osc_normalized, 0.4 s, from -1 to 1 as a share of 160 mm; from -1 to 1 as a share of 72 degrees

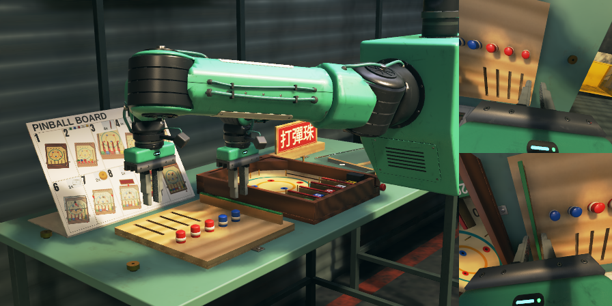R 508 129 50, 0 0 -100, 2 100 0, 25. L 527 399 97, 0 0 -100, 2 100 0, 18. Base. Camera -505 1270 519, 66 -72 -23, -74 -67 -2

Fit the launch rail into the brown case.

[0.003, -0.003, -0.031, -0.002, 0.002, 0.008, 0.55, 0.000, 0.000, 0.000, 0.000, 0.000, 0.000, 0.67, 0.000, 0.000, 0.000]
